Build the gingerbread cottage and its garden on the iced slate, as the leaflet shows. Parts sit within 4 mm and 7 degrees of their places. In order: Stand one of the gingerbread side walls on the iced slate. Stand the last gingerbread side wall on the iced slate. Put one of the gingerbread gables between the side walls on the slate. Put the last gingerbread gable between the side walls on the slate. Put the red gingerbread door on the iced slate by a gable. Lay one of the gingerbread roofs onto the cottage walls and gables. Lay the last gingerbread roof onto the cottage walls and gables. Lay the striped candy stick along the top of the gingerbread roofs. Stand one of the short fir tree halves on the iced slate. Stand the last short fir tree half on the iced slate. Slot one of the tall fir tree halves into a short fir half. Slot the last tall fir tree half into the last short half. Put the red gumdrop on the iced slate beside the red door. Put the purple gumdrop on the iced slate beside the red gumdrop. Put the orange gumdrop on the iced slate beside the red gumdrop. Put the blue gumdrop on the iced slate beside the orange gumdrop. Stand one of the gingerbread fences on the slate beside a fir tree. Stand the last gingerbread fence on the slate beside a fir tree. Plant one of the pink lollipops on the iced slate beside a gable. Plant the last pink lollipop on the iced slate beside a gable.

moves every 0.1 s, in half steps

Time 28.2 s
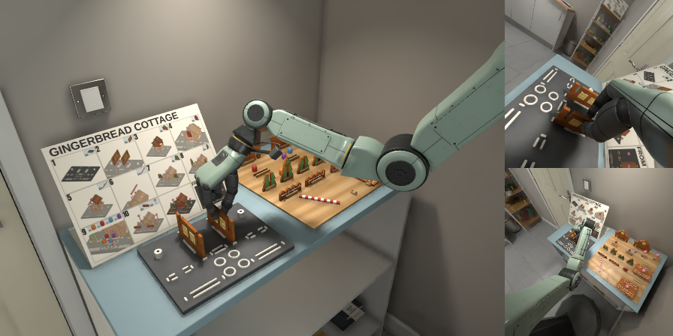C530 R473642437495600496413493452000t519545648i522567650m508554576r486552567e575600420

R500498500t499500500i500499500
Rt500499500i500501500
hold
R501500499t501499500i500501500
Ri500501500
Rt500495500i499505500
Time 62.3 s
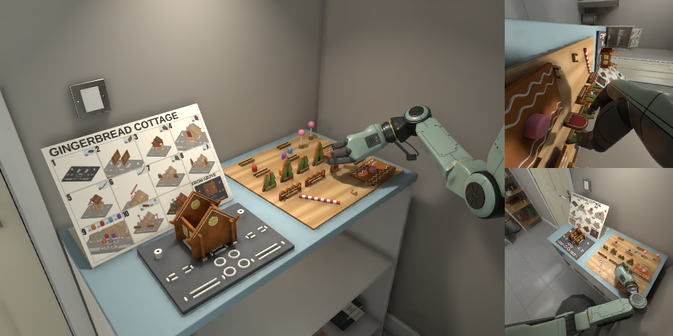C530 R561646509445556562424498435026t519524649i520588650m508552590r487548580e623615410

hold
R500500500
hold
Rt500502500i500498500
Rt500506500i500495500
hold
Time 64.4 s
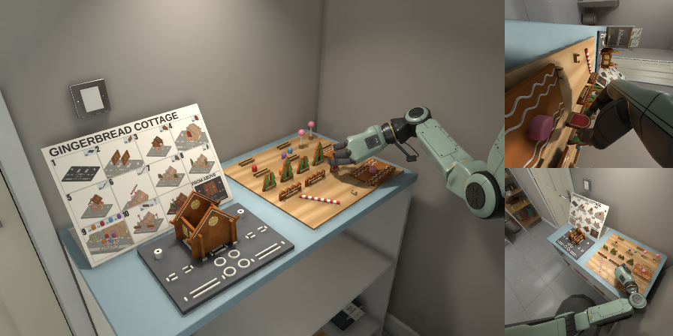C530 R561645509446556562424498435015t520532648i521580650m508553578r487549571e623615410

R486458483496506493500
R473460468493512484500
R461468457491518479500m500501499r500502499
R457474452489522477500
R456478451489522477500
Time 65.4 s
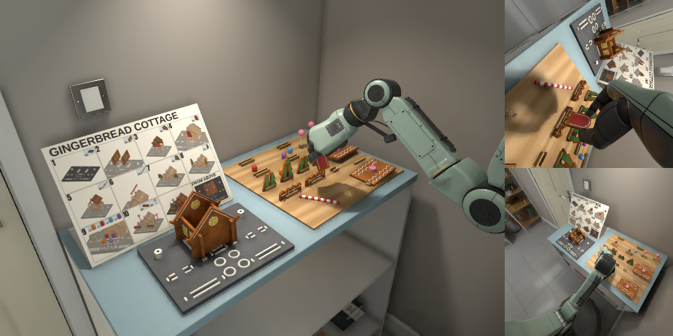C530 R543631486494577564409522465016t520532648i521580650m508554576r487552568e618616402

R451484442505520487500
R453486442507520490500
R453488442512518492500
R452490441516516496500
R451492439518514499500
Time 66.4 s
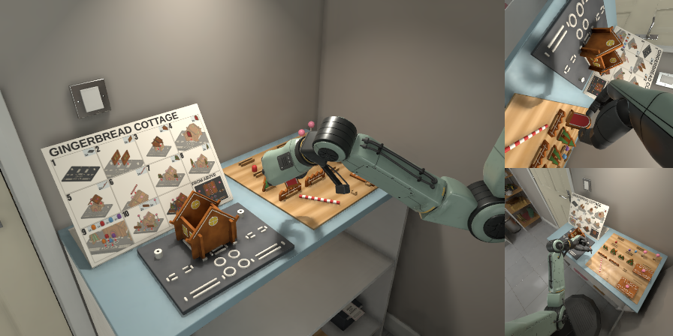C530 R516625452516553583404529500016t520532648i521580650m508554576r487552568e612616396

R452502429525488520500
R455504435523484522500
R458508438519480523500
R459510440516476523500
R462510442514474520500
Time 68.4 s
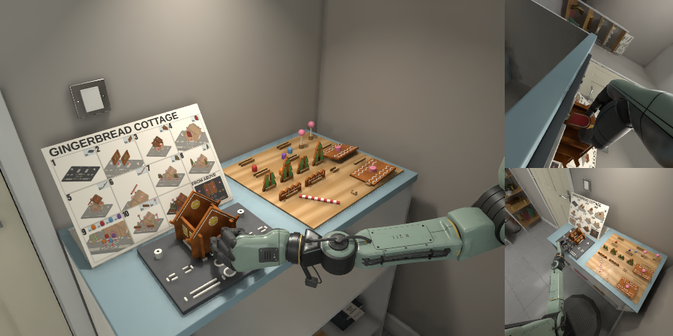C530 R477644414437514577422487439016t520532648i521580650m508554576r487552568e621616394

hold
Rt502510498i501491498
R500502500
R501506501
R501508501500502500500
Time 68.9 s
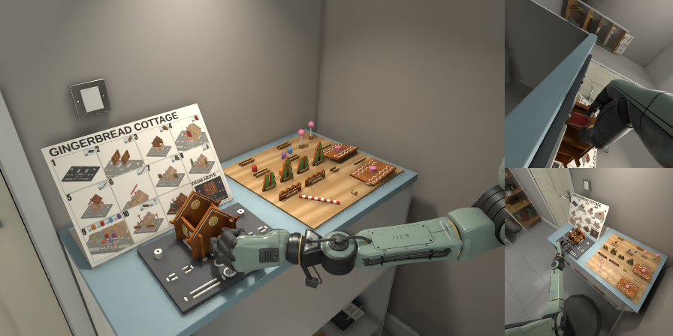C530 R477644415437514577422487439016t521532649i520580650m508554576r487552568e621616394

R501508501
R500508500
hold
R500502500
R501502501
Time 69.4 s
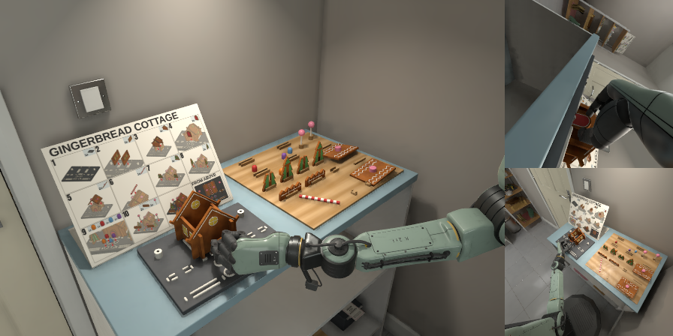C530 R478646415438514577422487439016t521532649i520580650m508554576r487552568e620616394

R503500503501500499500
R501500501503500497500
R499502499503500494500
R497502497507500490500
R494502497510500488500
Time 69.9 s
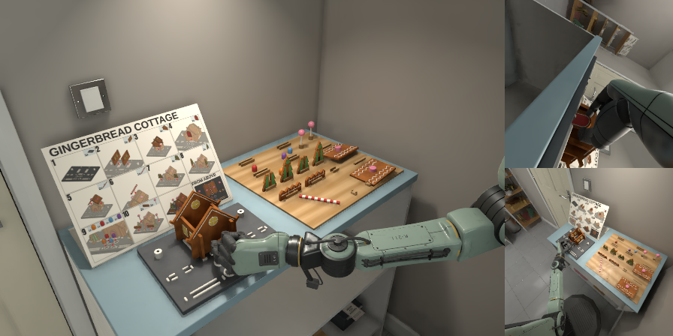C530 R478646415439514578421493439016t521532649i520580650m508554576r487552568e620616394

R496502496507500490500
R499500496503500494500
R500498500496500496500
R498498504492500494500
R497496503489500491500
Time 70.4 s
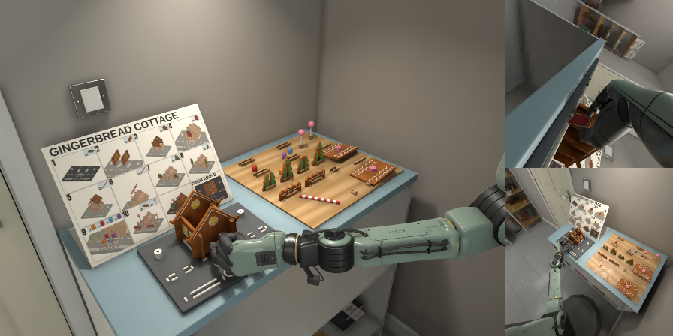C530 R477646414440518578421499439016t521532649i520580650m508554576r487552568e619616394

R496496504488500490500
R496496507488500490500
R496498507488500490500
R496498507485500490500
R494498508482500487500
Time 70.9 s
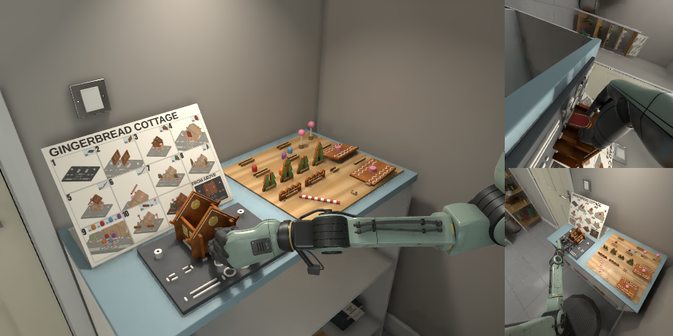C530 R476646415442533574421498439016t520532648i520580650m508554576r487552568e618616394

R493500510481500485500
R491500511479500484500
R491502511481500483500
R494506508488500490500
hold
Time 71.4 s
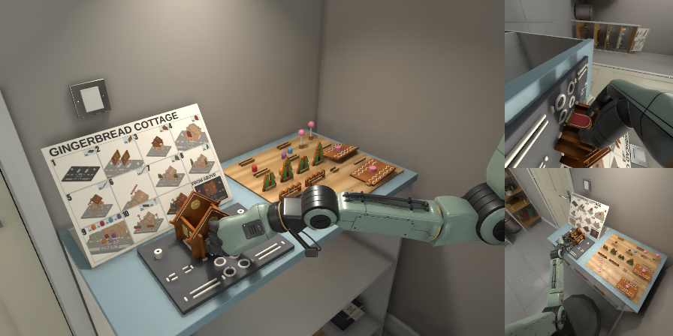C530 R474645417447551567421498439016t519532648i520580650m508554576r487552568e613616395

R500500500500500500500
R499500501500500497500
hold
hold
hold
hold
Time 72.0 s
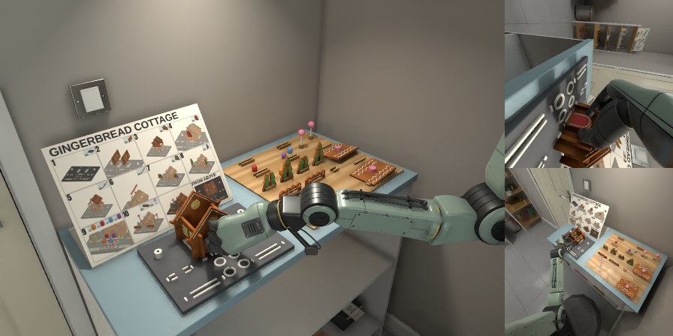C530 R474645417447552567421499439016t520532648i520580650m508554576r487552568e613616395

R503498500504502507500
R506496497508502514500
R507496496512502519500
R509500495514502520500
R509502495514500517500
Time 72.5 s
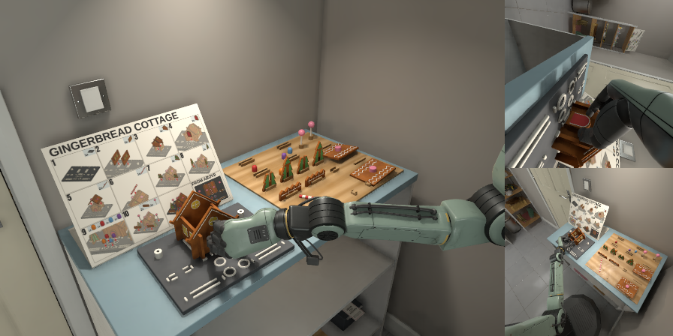C530 R476644417443539572420494440016t521532649i520580650m508554576r487552568e618616394

R506504494511500514500
R504502496508500512500t499510498
R504502496508500512500
R504502499508500512500
R504502499507500510500
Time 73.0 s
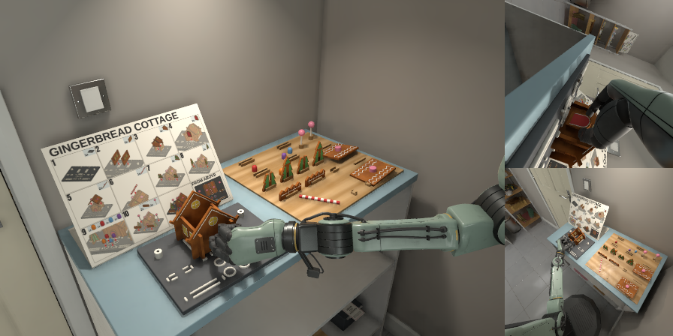C530 R477644416439526575421490439016t519532649i520580650m508554576r487552568e621616394

R503502497505500509500
R503502497505500509500
R503502497507500510500
R503500497
R503500497503500503500
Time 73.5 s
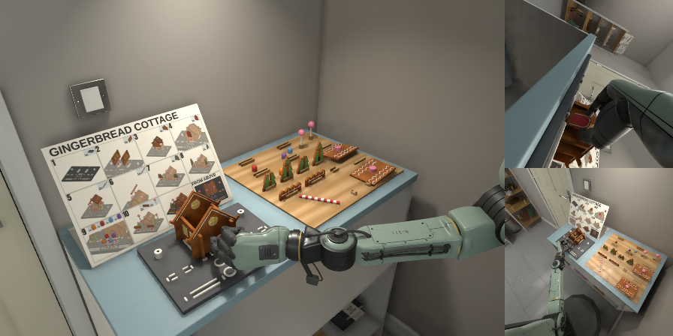C530 R478644415437517576422487438016t519532649i520580650m508554576r487552568e621616394

hold
hold
hold
R500502503501500501500t502510498
R500506500503500506500
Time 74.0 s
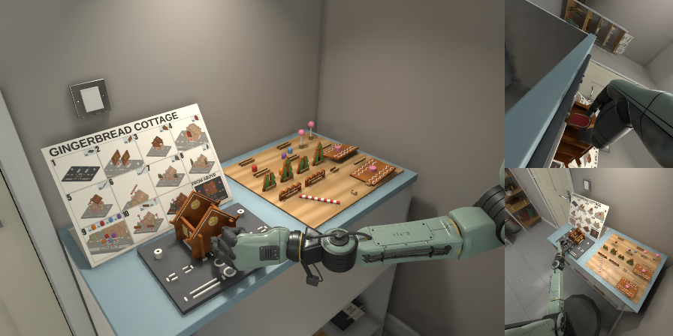C530 R478644415437516576422487438016t519532649i520580650m508554576r487552568e621616394

R501510499503498506500
R501510499
R500508500
hold
R500502500
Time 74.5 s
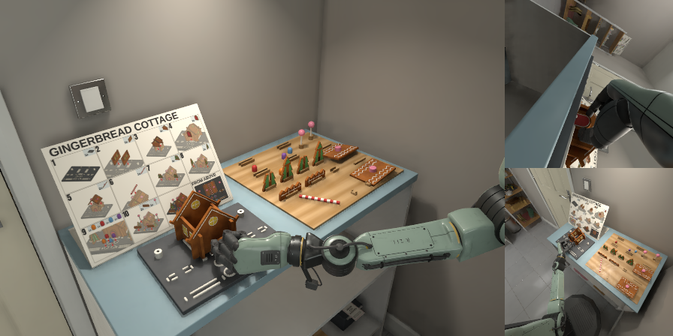C530 R478646415436513576423486437016t520532649i520580650m508554576r487552568e621616394

R501502501
R501500501501500499500
R500500500504500496500
R497502500506500492500
R496502498509502489500
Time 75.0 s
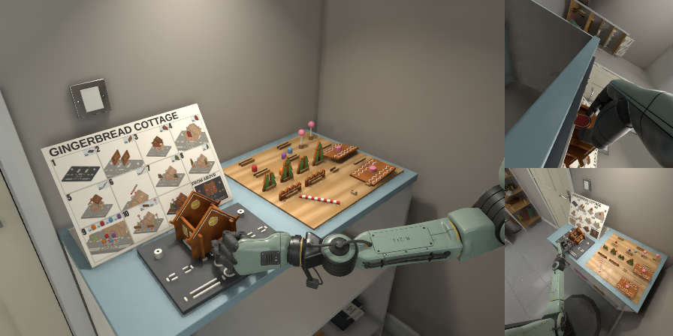C530 R478646415436513576423490437016t520532649i520580650m508554576r487552568e621616394

R496502496509502489500
R499502496504500493500
hold
R499498501496500496500
R497496503490500493500
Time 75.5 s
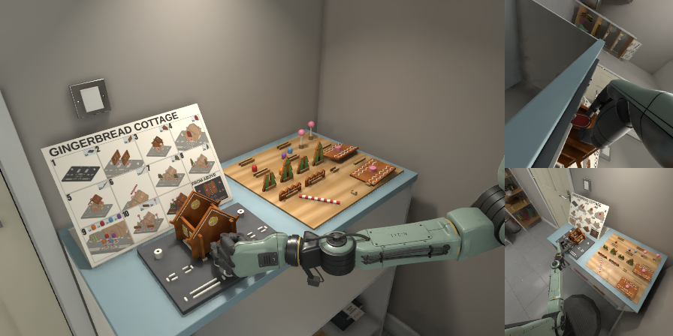C530 R477647414438515577422497437016t520532649i520580650m508554576r487552568e620616394

R497496503489500491500
R497496506489500491500
R496496504489500491500
R496498504489500491500
R496498507489500491500
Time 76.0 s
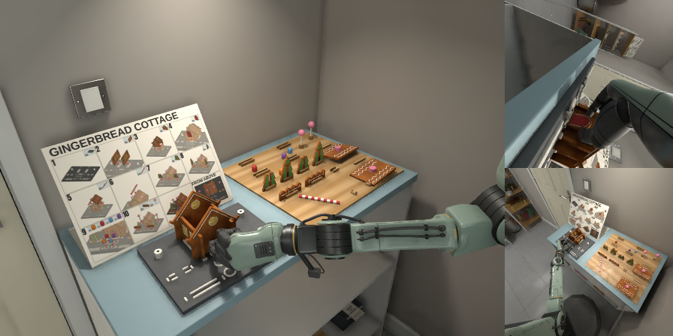C530 R476646415439528574422497438016t519532649i520580650m508554576r487552568e619616394

R494498508488500490500
R494500508483500488500
R494500508482500487500
R493500510481500485500
R491502511481500485500
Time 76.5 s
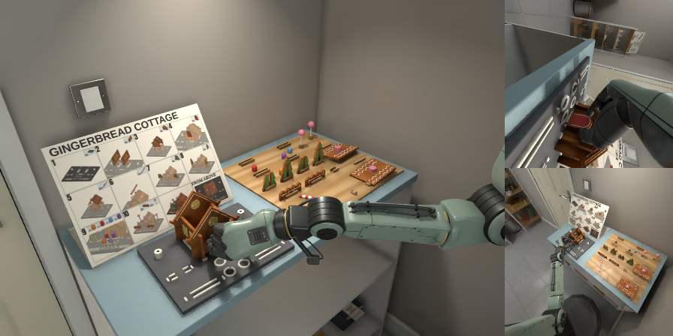C530 R475645417443545569422496438016t518533648i520580650m508554576r487552568e616616394

R494504508488500490500
R500502500500500500500
hold
hold
R499502501
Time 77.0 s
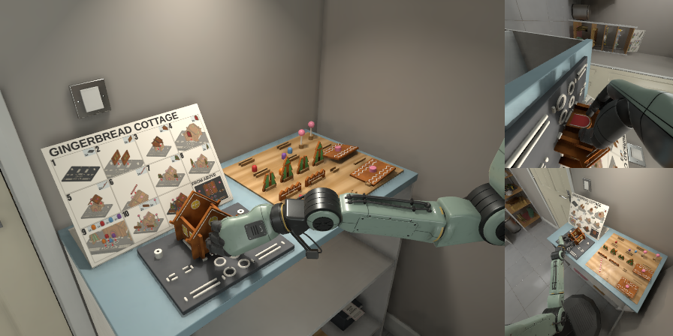C530 R475645417444549567422495438016t519532649i520580650m508554576r487552568e615616395

hold
hold
R503498500504502507500
R506496497510502513500
R506496494510500516500
